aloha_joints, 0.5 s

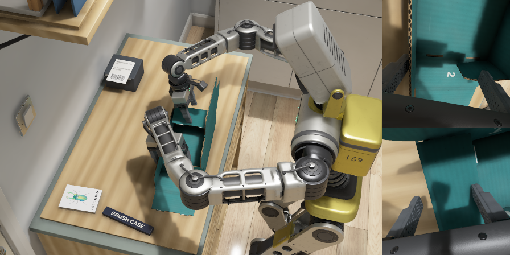R joints 83 24 -84 76 96 -101 -131, 464 -109 90, -28 0 -96, -7 100 2, 74. L joints 86 23 -92 78 97 -93 -35, 468 100 72, -21 0 -98, -98 -1 21, 101. Torso joints 416. Base. Camera 147 1031 1452, 17 -61 -78, -96 -27 0
[1.493, 0.410, -1.597, 1.361, 1.689, -1.623, -0.611, 0.92, 1.447, 0.416, -1.473, 1.324, 1.681, -1.760, -2.285, 0.67, 0.416, 0.000, 0.000, 0.000]

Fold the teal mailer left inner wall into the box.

[1.484, 0.408, -1.603, 1.369, 1.677, -1.607, -0.603, 0.92, 1.365, 0.502, -1.398, 1.361, 1.735, -1.664, -2.379, 0.48, 0.415, 0.000, 0.000, 0.000]
